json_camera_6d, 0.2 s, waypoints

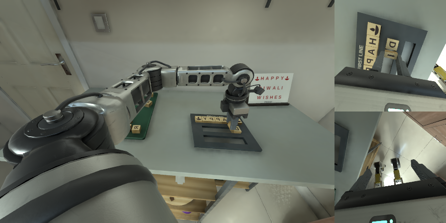R 344 139 151, 0 80 61, 61 48 -63, 110. L 271 51 473, 21 79 58, -8 60 -79, 33. Base. Head 52 37. Camera 386, 0 -80 -61
{"right": {"position": [0.344, 0.139, 0.151], "rotation": [0.789, -0.372, 0.489, 0.614, 0.478, -0.628], "gripper": 0.110}, "left": {"position": [0.271, 0.051, 0.473], "rotation": [0.975, -0.114, -0.191, -0.085, 0.603, -0.793], "gripper": 0.033}, "base": [0.000, 0.000, 0.000], "head": [0.907, 0.651]}

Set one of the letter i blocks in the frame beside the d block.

{"right": {"position": [0.344, 0.139, 0.151], "rotation": [0.789, -0.372, 0.489, 0.614, 0.478, -0.628], "gripper": 0.110}, "left": {"position": [0.271, 0.057, 0.478], "rotation": [0.975, -0.114, -0.190, -0.084, 0.603, -0.793], "gripper": 0.020}, "base": [0.000, 0.000, 0.000], "head": [0.906, 0.651]}
